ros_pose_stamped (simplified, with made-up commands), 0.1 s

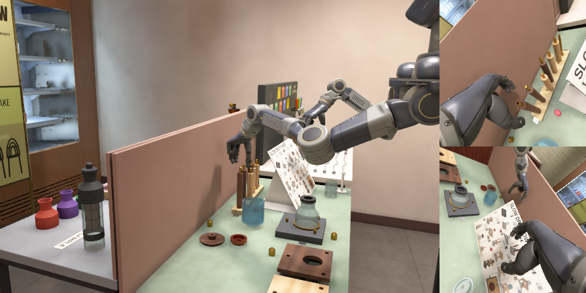R 419 -297 300, 0 0 -100, 76 65 0, 65, tips 15 7 124, 24 87 126, 6 87 125, -10 40 66, -21 39 60. L 664 -19 213, 0 0 -100, -83 56 0, 69, tips 15 -5 124, 24 -88 126, 7 -88 126, -10 -40 66, -21 -39 59. Base. Camera 263 1254 559, 35 -91 -21, -93 -36 1
right_pose: {position: {x: 0.4188, y: -0.2969, z: 0.3000}, orientation: {x: -0.417, y: -0.909, z: -0.002, w: 0.000}}
right_gripper: {position: 0.0649}
right_thumb: {thumb_x: 0.0147, thumb_y: 0.0069, thumb_z: 0.1245}
right_index: {index_x: 0.0238, index_y: 0.0868, index_z: 0.1256}
right_middle: {middle_x: 0.0063, middle_y: 0.0868, middle_z: 0.1255}
right_ring: {ring_x: -0.0099, ring_y: 0.0402, ring_z: 0.0661}
right_little: {little_x: -0.0211, little_y: 0.0394, little_z: 0.0598}
left_pose: {position: {x: 0.6644, y: -0.0185, z: 0.2133}, orientation: {x: 0.470, y: -0.883, z: 0.001, w: 0.001}}
left_gripper: {position: 0.0688}
left_thumb: {thumb_x: 0.0150, thumb_y: -0.0045, thumb_z: 0.1244}
left_index: {index_x: 0.0240, index_y: -0.0883, index_z: 0.1257}
left_middle: {middle_x: 0.0066, middle_y: -0.0884, middle_z: 0.1258}
left_ring: {ring_x: -0.0098, ring_y: -0.0401, ring_z: 0.0660}
left_little: {little_x: -0.0215, little_y: -0.0390, little_z: 0.0594}
base: {forward: 0.0000, left: 0.0000, turn_left: 0.000}

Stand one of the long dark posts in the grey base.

right_pose: {position: {x: 0.4189, y: -0.2970, z: 0.2999}, orientation: {x: -0.417, y: -0.909, z: -0.002, w: 0.000}}
right_gripper: {position: 0.0647}
right_thumb: {thumb_x: 0.0149, thumb_y: 0.0076, thumb_z: 0.1245}
right_index: {index_x: 0.0238, index_y: 0.0870, index_z: 0.1256}
right_middle: {middle_x: 0.0063, middle_y: 0.0874, middle_z: 0.1255}
right_ring: {ring_x: -0.0100, ring_y: 0.0404, ring_z: 0.0654}
right_little: {little_x: -0.0217, little_y: 0.0394, little_z: 0.0592}
left_pose: {position: {x: 0.6649, y: -0.0186, z: 0.2001}, orientation: {x: 0.470, y: -0.883, z: 0.001, w: 0.001}}
left_gripper: {position: 0.0459}
left_thumb: {thumb_x: 0.0150, thumb_y: -0.0171, thumb_z: 0.1244}
left_index: {index_x: 0.0240, index_y: -0.0768, index_z: 0.1257}
left_middle: {middle_x: 0.0066, middle_y: -0.0758, middle_z: 0.1258}
left_ring: {ring_x: -0.0099, ring_y: -0.0404, ring_z: 0.0652}
left_little: {little_x: -0.0213, little_y: -0.0389, little_z: 0.0595}
